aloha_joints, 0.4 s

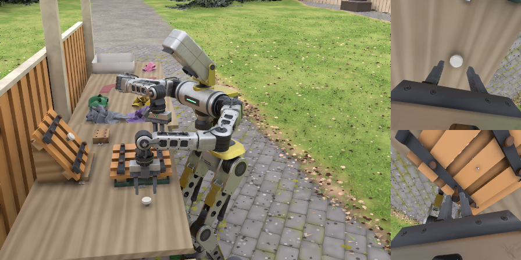R joints 103 8 -85 103 104 -93 65, 330 44 150, 0 0 -100, 51 -86 0, 18. L joints 84 42 -78 69 83 -96 -93, 551 299 68, 0 0 -100, -88 48 0, 55. Torso joints 366. Base. Camera 1168 1409 818, -56 -74 -37, -80 61 1
[1.470, 0.730, -1.366, 1.196, 1.449, -1.668, -1.619, 0.50, 1.795, 0.142, -1.490, 1.797, 1.813, -1.626, 1.131, 0.17, 0.366, 0.000, 0.000, 0.000]

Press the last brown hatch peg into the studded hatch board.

[1.470, 0.730, -1.366, 1.195, 1.449, -1.668, -1.620, 0.50, 1.767, 0.144, -1.520, 1.819, 1.767, -1.599, 1.142, 0.00, 0.366, 0.000, 0.000, 0.000]
